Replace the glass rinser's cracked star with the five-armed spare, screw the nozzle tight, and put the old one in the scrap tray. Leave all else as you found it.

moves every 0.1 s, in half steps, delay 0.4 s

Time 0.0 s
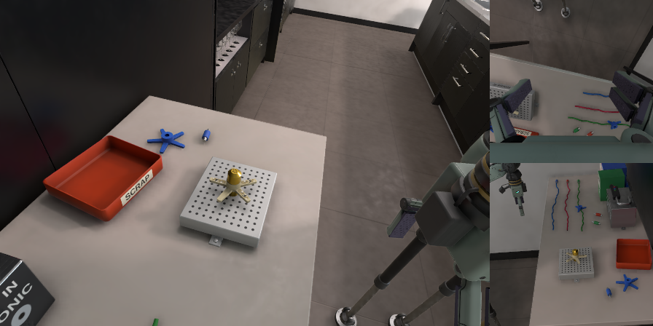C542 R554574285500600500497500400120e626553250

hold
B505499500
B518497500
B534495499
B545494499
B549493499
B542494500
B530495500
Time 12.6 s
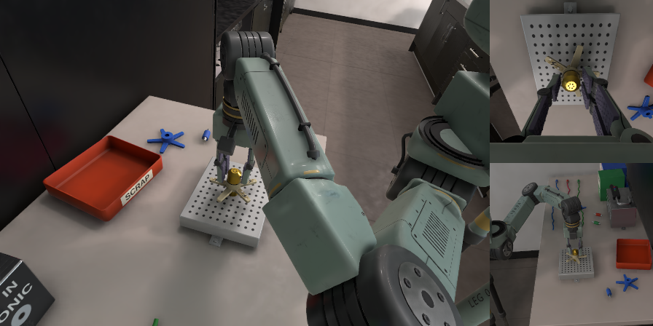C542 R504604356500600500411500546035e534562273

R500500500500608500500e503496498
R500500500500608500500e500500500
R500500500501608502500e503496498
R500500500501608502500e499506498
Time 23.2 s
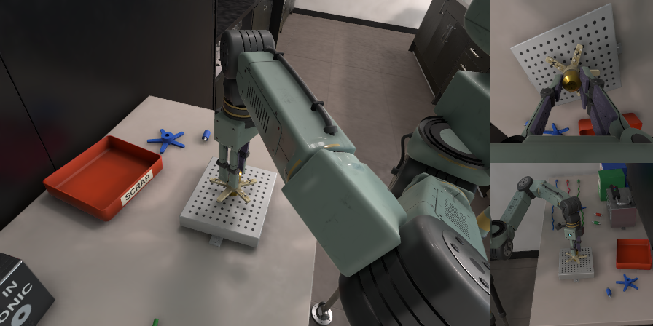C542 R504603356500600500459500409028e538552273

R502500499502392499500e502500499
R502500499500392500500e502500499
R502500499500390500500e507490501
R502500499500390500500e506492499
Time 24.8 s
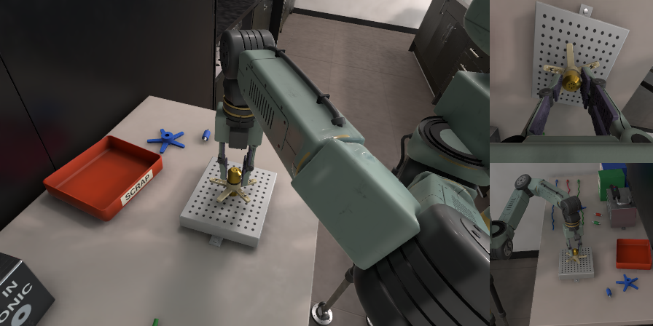C542 R504603356500600500599500488035e539552273

R500500500498610501500e497502502
R500500500498608501500e499496503
R500502500500610500500e497506502
R500500500500608500500e499504498
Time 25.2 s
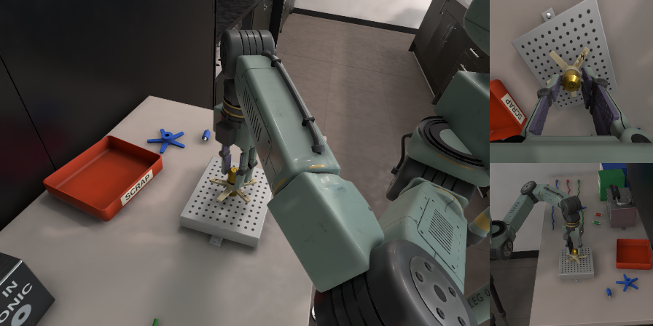C542 R504603356500600501562500422035e534561273

R500500500500606500500e503494498
R500500500500606500500e500498500
R500500500500606500500e501496502
R500500500500610500500e497506502
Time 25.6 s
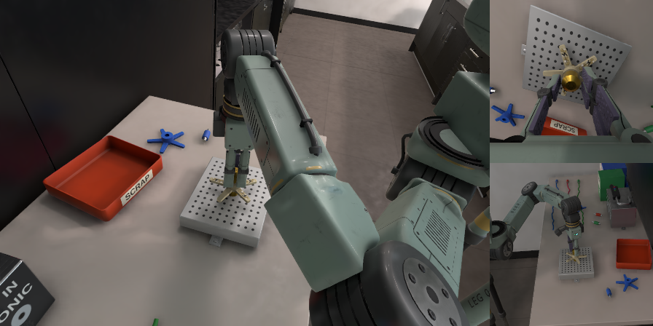C542 R504603356500600500486500401035e534561273

R500500500500610500500e500500500
R500500500500608500500e498502501
R500500500500608500500e502496499
R500500500501606502500e504494500
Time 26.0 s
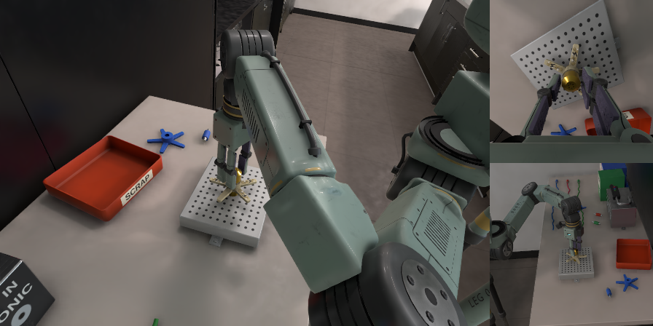C542 R504603356500600500419500442035e534561273

R500500500501608502500e502500499
R500500500500610500500e502496499
R500500500500610500500e496508500
R500500500500610500500e498502501
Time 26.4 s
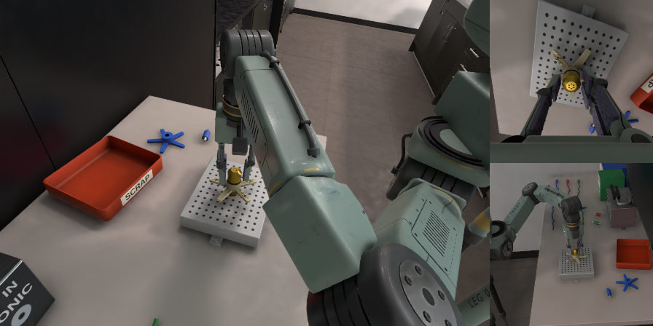C542 R504603356500600500402500518035e534561273

R500500500500608500500e500500500
R500500500501610502500e503496501
R500500500501608502500e505494497
R500500500500610500500e500498500
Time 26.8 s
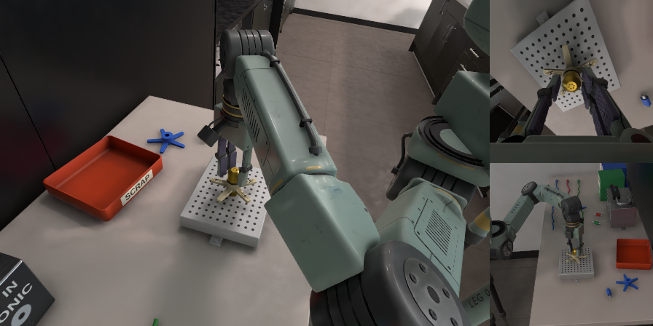C542 R504603356500600500446500584035e534561273

R500500500500610500500e492514502
R500500500500606500500e494512501
R500500500500600500500e490516503
R500500500501562502500
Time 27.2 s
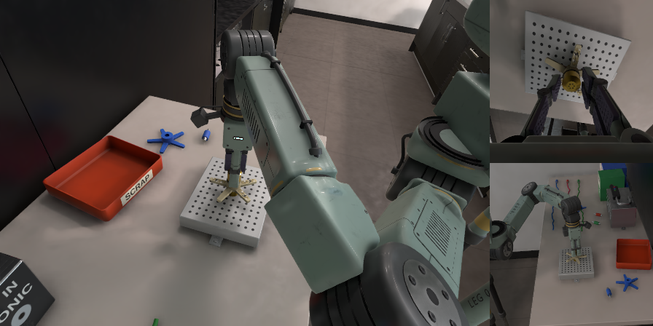C542 R504603356500600500525500597035e534561273

R500500500501522502500
hold
R500500500
R500502500499498498465
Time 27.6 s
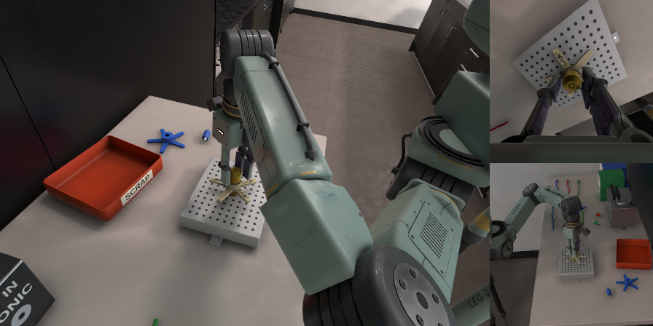C542 R504603356500600500584500554035e532565273

R500500500499490498500
R500500500500476500500
R500500500500444500500e515470498
R500500500500412500500
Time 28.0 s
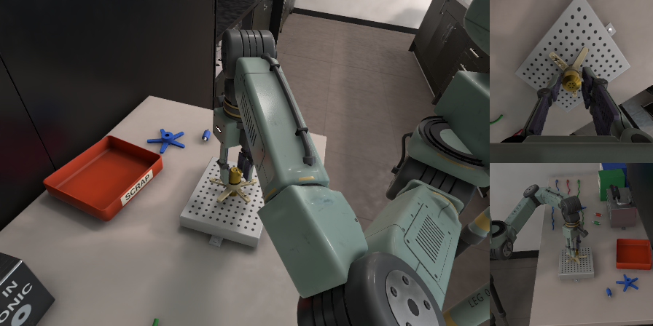C542 R504603356500600500586500551035e532565273

R500500500500396500500e529446498
R500500500500392500500
R500500500500392500500e513474502
R500500500500390500500e507488501
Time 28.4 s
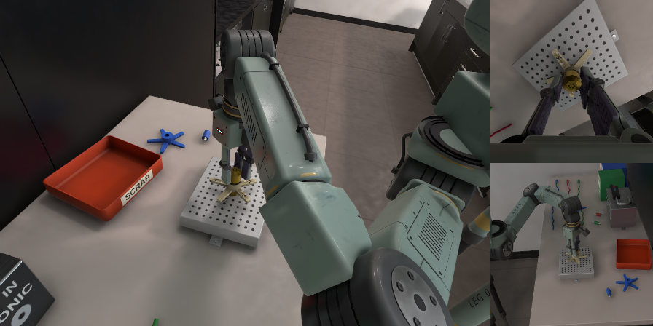C542 R504603356500600500567500574028e535560273

R500498500500390500500e503496501
R500498500500392500500e497504502
R500498500500392500500e500498500
R500498500500394500500e500500500
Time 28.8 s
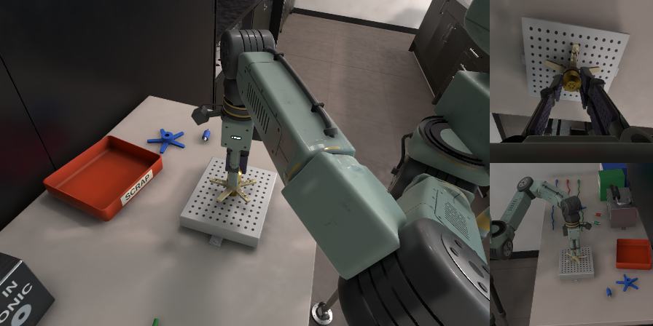C542 R504603356500600500493500600028e538552273

R500498500500394500500e502498499
R500498500502392499500e501498502
R500498500500390500500e499502498
R499498498500392500500e503496501
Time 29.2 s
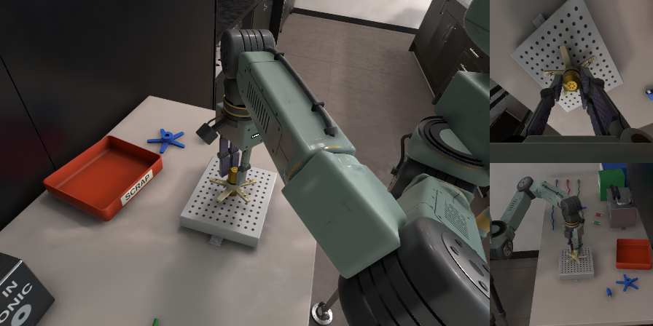C542 R504603356500600500423500564028e538552273

R499498498500392500500e500500500
R499498498500394500500e502498499
R499498498500392500500e500498500
R499498498500392500500e498502501
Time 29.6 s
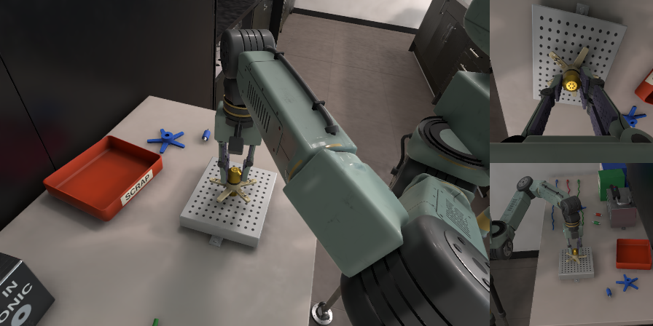C542 R504603356500600500401500488028e539552273

R499498498500390500500e503496501
R499498498500394500500e500500500
R499498498500394500500e503496501
R499498498500394500500e502498499
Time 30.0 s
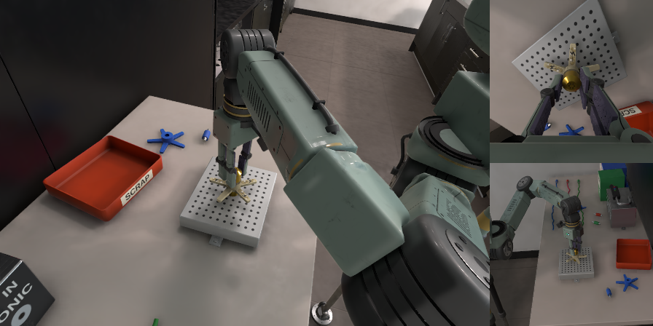C542 R504603356500600500440500420028e538552273

R499498498500392500500e495510498
R499496498502390499500e499504498
R502496499502392499500e503498501
R502494499500392500500e507488501
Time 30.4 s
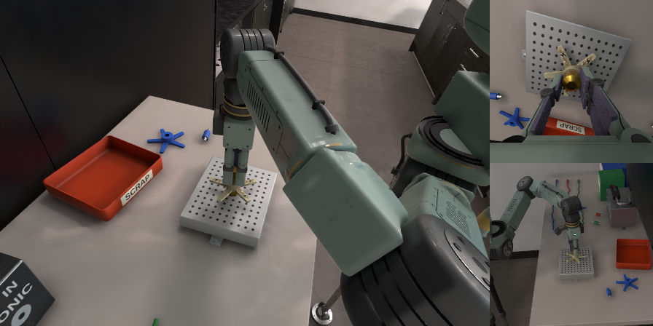C542 R504603356500600500515500401028e539551273

R502494499500388500500e505488502
R502492499500394500500
R500492500500434500500
hold
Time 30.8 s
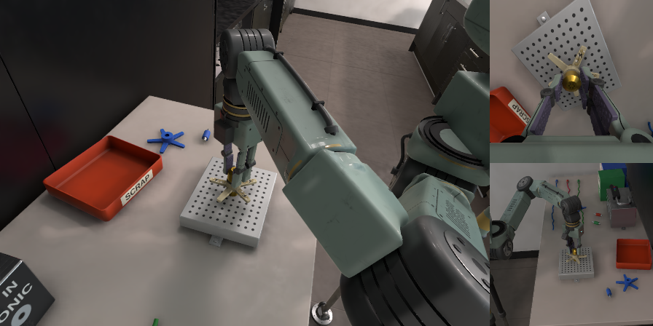C542 R504603356500600500582500443028e539552273

R500492500500496500500
hold
hold
R500492500500510500510
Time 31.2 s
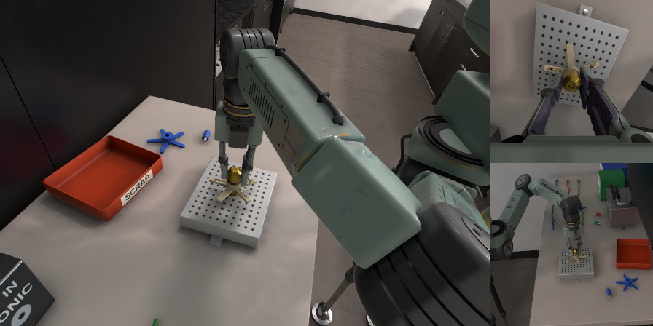C542 R504603356500600500600500500028e541548274

R500492500500524500507
R500492500500556500500
R502500499500590500500
R500504500500606500500
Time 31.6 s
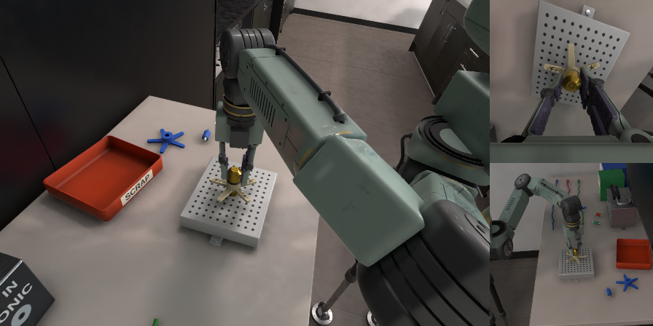C542 R504603356500600500600500498028e541548274

R500502500499608498500e471550502
R500502500498608501500e489518504
R500502500500610500500e498504501
R500500500500608500500e502498499
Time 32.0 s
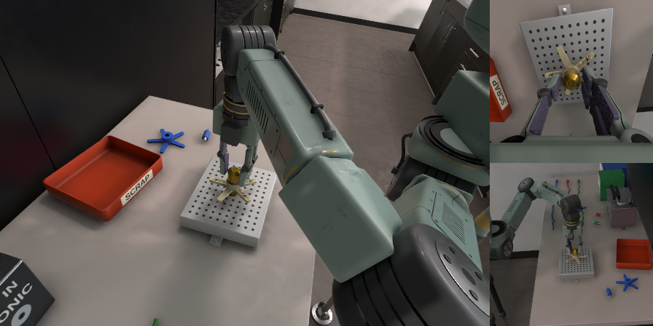C542 R504602356500600501583501444035e536558273

R500500500500608500500e503494501
R500500500498606501500e498500501
R500500500500606500500e502496499
R500500500500608500500e497506499
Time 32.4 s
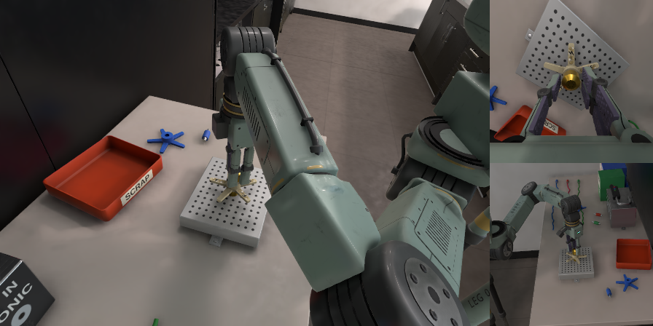C542 R504602356500600500515500401035e534560273

R500500500500608500500e498502501
R501502502500610500500e497504502
R500500500500608500500e502498499
R500500500501608502500e505494497
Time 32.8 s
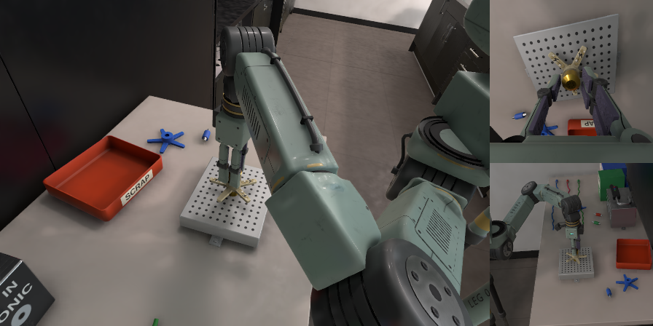C542 R504602356500600500440500420035e534560273

R500500500501606502500e502500499
R500500500500608500500e502496499
R500500500500608500500e496508500
R500500500500610500500e498502501
